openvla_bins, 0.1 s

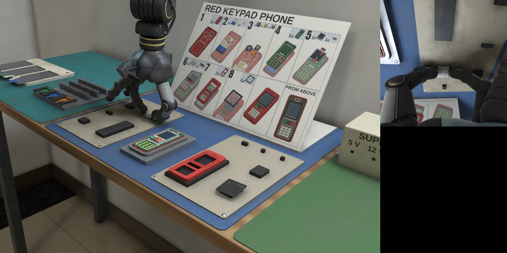R -104 -31 1002, -8 89 46, -73 -36 58, 24, tips 0 -25 158, 30 125 157, 0 23 160, -30 125 157. Camera 398, 3 -91 -41

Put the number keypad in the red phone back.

128 128 128 128 128 128 27 128 129 128 128 128 128 128 127 128 128 128 128
